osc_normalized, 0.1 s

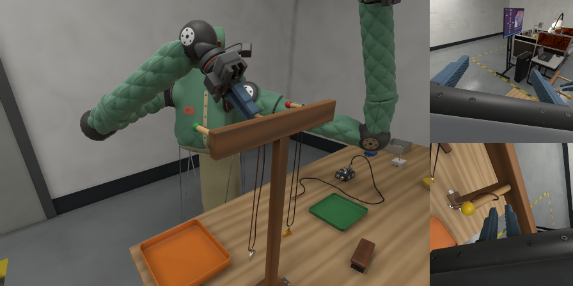R 719 420 518, 28 66 -69, 52 51 69, 14. L 455 712 770, 98 17 -7, 15 -96 -22, 110. Camera 1196 538 652, -85 -36 -38, -37 93 -4

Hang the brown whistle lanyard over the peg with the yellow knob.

[-0.018, -0.038, 0.038, -0.004, 0.004, 0.000, 0.01, 0.000, 0.000, 0.000, 0.000, 0.000, 0.000, -1.00]
